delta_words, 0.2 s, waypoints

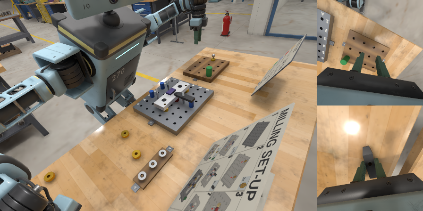R -294 494 88, 1 100 0, -31 1 -95, 25. L 169 340 906, -1 100 1, 49 0 87, 34. Base. Camera 508, -10 65 75, 99 15 0

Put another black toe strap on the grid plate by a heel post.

R up 16 close 11 L right 0 B500500500
